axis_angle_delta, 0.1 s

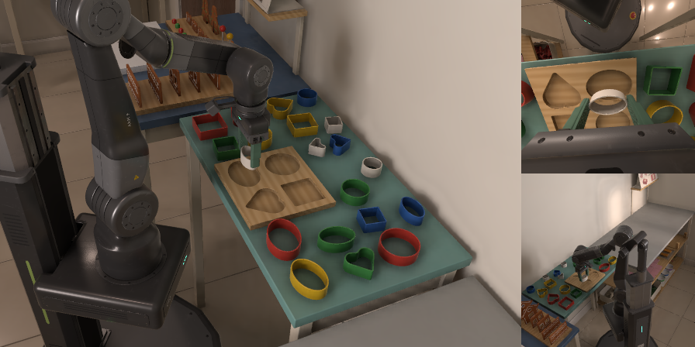R 297 208 76, 1 0 -100, -55 83 -1, 63. Base. Camera 480 -819 877, -11 76 -64, 98 18 4

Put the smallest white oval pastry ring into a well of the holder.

position: -1.1 -0.4 -0.6; rotation: -0.04 0.76 0.65 0.7; gripper: 5.3
